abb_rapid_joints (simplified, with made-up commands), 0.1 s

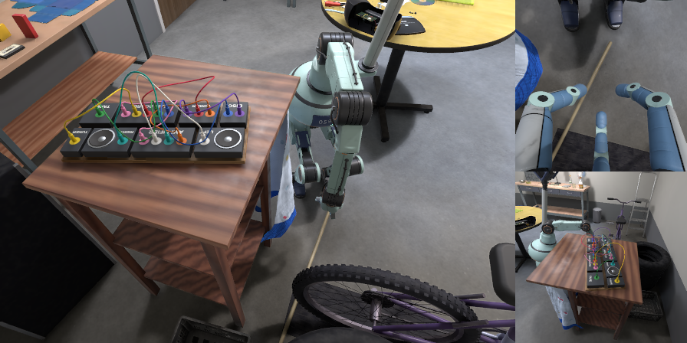R joints 12 68 91 18 33 -83, 339 -56 311, -38 20 -90, 57 82 -6, 48, tips 0 -32 147, 27 16 147, -27 16 147. Torso joints 15. Base. Camera 1029 -449 1478, -63 7 -77, 17 98 -5
MoveAbsJ [11.8,67.8,90.8,17.8,33.5,-83.4], v10, fine, tool0;
g_MoveTo 47.6;
Set_thumb [0.0,-31.7,146.6];
Set_index [27.5,16.1,146.6];
Set_middle [-27.5,16.2,146.6];
Set_torso [15.4];
Set_base [0.0,0.0,0.0];

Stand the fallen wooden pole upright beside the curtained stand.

MoveAbsJ [11.5,74.6,86.1,18.2,28.6,-83.5], v300, fine, tool0;
g_MoveTo 47.9;
Set_thumb [0.0,-32.3,146.4];
Set_index [27.6,16.3,146.5];
Set_middle [-27.5,16.3,146.5];
